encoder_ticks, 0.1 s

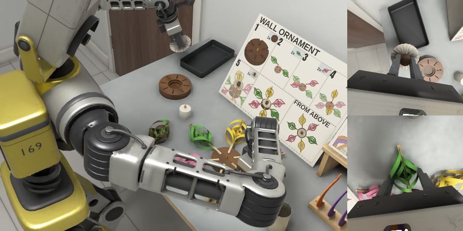R joints 81 51 -102 98 -99 72 -48, 446 -253 21, 1 0 -100, -99 -11 -1, 63. L joints 72 54 -71 94 -116 80 19, 550 304 133, 37 6 -93, -29 -94 -18, 25. Torso joints 383. Base. Camera -127 -742 974, 38 61 -70, 85 -53 0
2969,2634,888,3160,921,2865,1501,63,2871,2660,1237,3113,725,2957,2266,25,383,0,0,2048

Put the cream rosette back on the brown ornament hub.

2969,2632,889,3153,924,2865,1494,58,2871,2660,1237,3112,724,2957,2266,0,383,0,0,2048
